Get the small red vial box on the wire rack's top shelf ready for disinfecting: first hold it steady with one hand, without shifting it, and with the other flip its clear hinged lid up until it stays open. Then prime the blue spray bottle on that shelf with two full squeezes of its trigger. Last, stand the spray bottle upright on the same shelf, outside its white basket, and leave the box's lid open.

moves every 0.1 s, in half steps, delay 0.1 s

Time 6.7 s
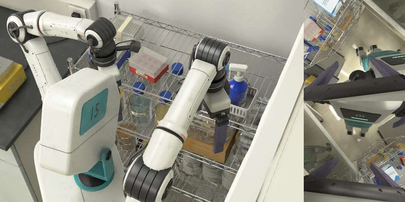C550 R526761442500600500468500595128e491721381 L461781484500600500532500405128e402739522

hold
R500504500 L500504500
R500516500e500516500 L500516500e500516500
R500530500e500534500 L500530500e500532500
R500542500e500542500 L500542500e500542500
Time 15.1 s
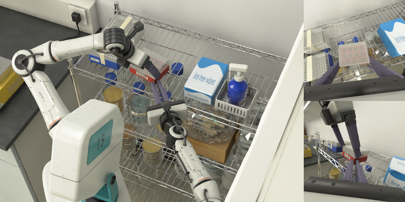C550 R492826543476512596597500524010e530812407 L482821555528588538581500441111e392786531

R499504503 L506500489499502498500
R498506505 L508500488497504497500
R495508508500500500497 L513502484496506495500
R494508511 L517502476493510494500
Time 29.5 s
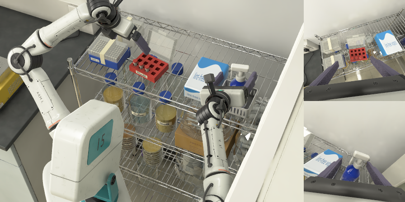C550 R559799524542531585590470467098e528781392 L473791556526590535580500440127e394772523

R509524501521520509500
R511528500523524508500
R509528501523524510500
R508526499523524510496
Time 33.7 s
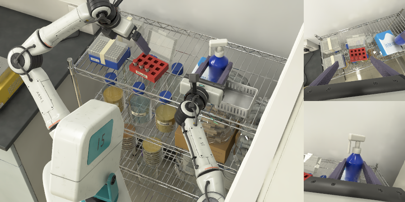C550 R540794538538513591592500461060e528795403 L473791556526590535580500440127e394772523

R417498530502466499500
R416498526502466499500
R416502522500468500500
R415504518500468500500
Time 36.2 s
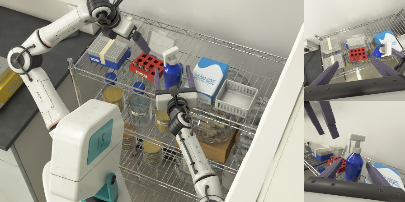C550 R506812546493512599600500507094e529808406 L473791556526590535580500440127e394772523

R503488463500512500500
R500480446500518500500
R492476436500524500500
R485476433500530500500
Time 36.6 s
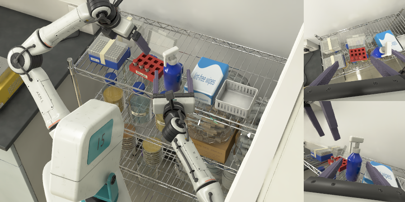C550 R506809538502512599600500498094e533811402 L473791556526590535580500440127e394772523

R480476437500532500500
R478480449500528500500
R478484461500522500500
R481488473500518500500
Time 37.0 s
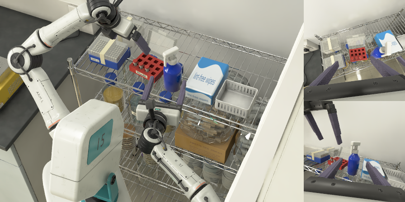C550 R502804524524512596597500476094e533810402 L473791556526590535580500440127e394772523

R485492482500512500500
R493496492
hold
hold
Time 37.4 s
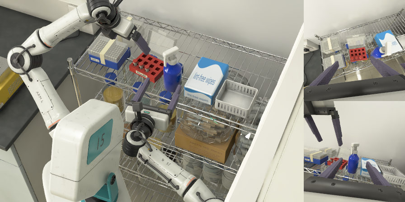C550 R499802520533512594594500467094e530808405 L473791556526590535580500440127e394772523

hold
hold
hold
hold
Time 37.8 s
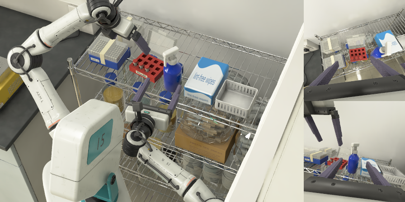C550 R499802520532512594595500467094e530808405 L473791556526590535580500440127e394772523

hold
hold
hold
hold
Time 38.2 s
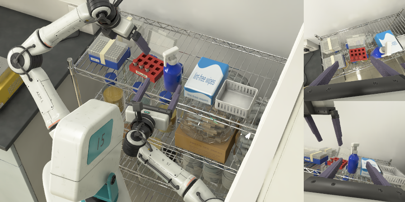C550 R499802520532512594595500467094e530808405 L473791556526590535580500440127e394772523

done
